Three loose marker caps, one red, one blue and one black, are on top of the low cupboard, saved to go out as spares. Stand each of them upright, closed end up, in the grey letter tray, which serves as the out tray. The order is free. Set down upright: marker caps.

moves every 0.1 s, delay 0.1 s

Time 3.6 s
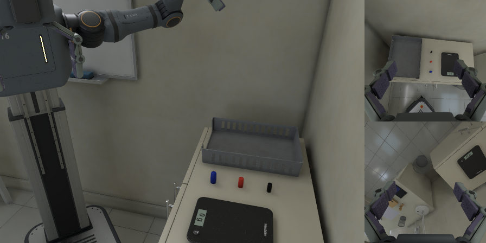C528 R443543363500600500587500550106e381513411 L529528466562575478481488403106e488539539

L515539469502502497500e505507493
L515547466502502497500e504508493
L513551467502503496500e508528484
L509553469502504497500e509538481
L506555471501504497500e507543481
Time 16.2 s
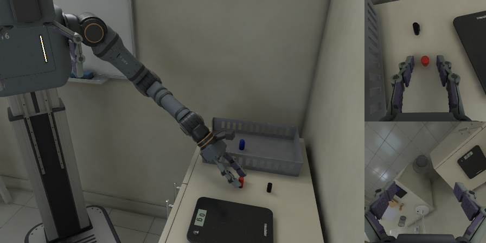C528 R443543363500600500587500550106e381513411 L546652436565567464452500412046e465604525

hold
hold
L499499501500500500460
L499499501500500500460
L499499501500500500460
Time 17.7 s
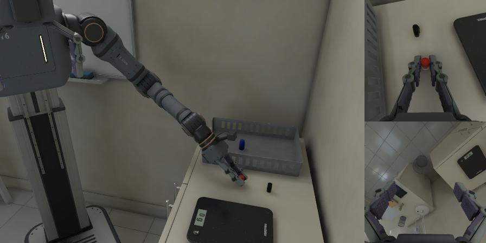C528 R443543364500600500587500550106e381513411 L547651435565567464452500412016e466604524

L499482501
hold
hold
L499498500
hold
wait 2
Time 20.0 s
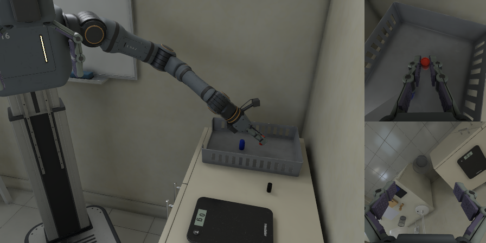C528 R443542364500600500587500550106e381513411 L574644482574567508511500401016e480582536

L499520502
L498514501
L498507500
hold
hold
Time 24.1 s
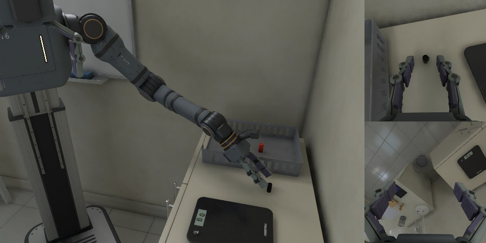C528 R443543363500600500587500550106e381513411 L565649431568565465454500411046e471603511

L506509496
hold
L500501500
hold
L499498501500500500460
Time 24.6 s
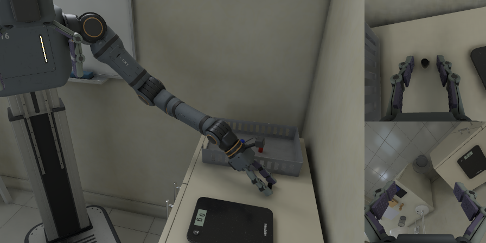C528 R443542363500600500587500550106e381512411 L568654429568564465454500411046e471604505

L499498501500500500460
L499498501500500500460
hold
L498498500500500500462
hold
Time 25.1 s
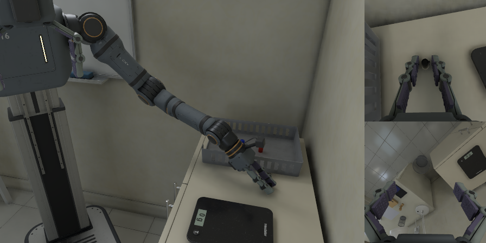C528 R443543363500600500587500550106e381512411 L568654429568564465454500411016e471604505

hold
hold
L499497501
L499492501
L499485501
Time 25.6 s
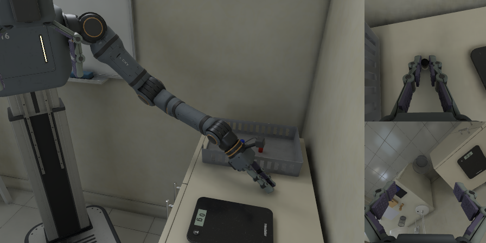C528 R443543363500600500587500550106e381512411 L568654429568565465454500411015e471604505

L499478500
L499476501
L499482501
L499491501
hold
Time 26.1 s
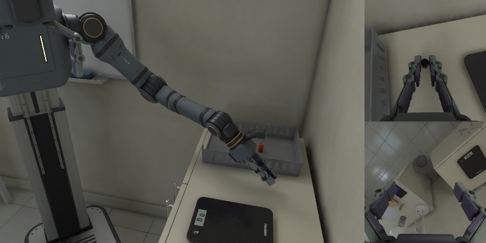C528 R443542364500600500587500550106e381512411 L568646430568565465454500411015e472602508

hold
L499487503500499499500
L501474507500498499500
L507464520500496500500
L514463532500495500500
L520471545500494500500
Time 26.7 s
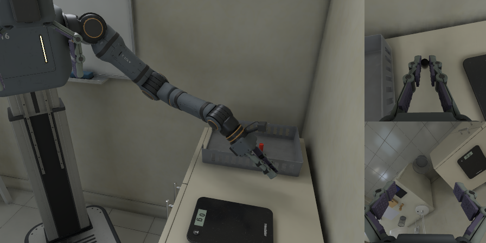C528 R443543363500600500587500550106e381512411 L569639432569564467456500410015e475600511

L523481551500494500500
L524492555500493500500
L524499555500492500500
L524507555500492500500
L523512554500492500500
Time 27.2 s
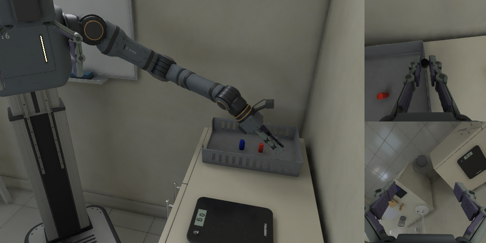C528 R443542364500600500587500550106e381512411 L580632454572564473465500406015e481586526

L522518551500493500500
L519522546500494499500
L515527537500495499500
L510530527
L505529516501498500500
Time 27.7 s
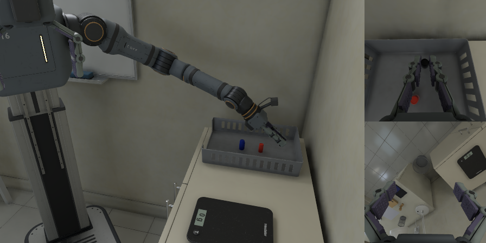C528 R443542364500600500587500550106e381513411 L590641475574564481475499403015e482583530

L501526508
L499519502
L498513500
L497507500
L497502500
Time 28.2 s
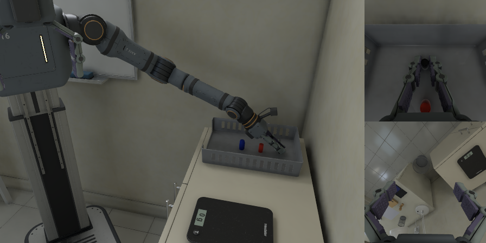C528 R443543363500600500587500550106e381513411 L593653480574564482477500403015e480590524

hold
hold
hold
L498499500500500500531
hold
hold
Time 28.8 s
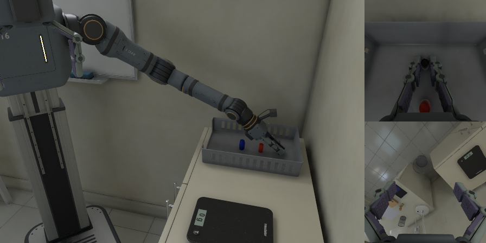C528 R442543364500600500587500550106e381513411 L592653480575564482477500403015e480590523

hold
hold
hold
hold
hold
hold
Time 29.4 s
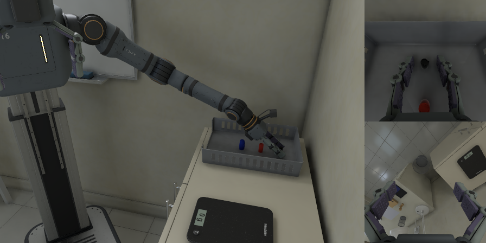C528 R443542363500600500587500550106e381512411 L592654479574564482477500403046e480590523

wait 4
L498497501
hold
hold
hold
L498485501
L498471501500499500500
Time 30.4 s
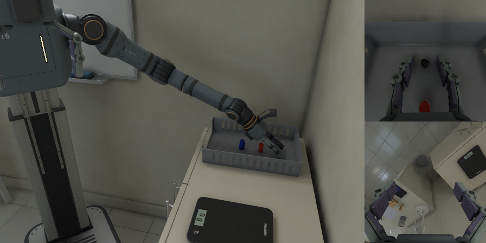C528 R443543363500600500587500550106e381512411 L592653480574564482477500403046e480590523

L498453501500496500500
L497444501499493500534
L497441501500489500500
L498445501500486500500
L499456501500487500500
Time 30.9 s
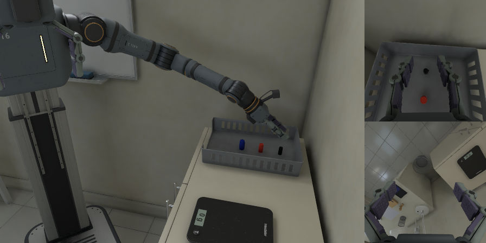C528 R442542364500600500587500550106e381512411 L592632480576564490486500401052e484579532

L499468501500491500500
L499481502
hold
L498496502
hold
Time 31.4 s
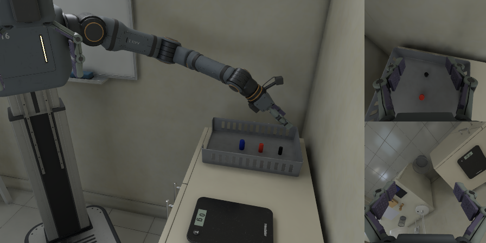C528 R443543363500600500587500550106e381513411 L592622480577564497497500400080e486572533

hold
hold
hold
hold
hold
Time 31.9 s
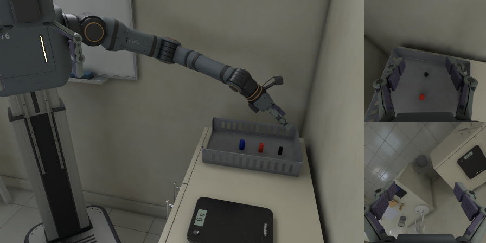C528 R443543363500600500587500550106e381513411 L592622480577564497496500400080e486572533

hold
hold
hold
hold
hold
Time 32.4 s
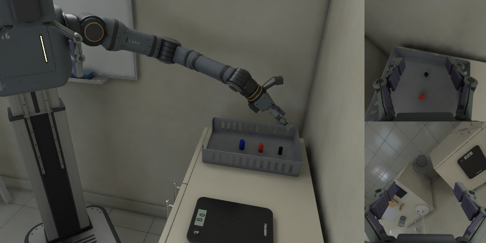C528 R443542363500600500587500550106e381513411 L592622480577564497496500400080e486572533

done
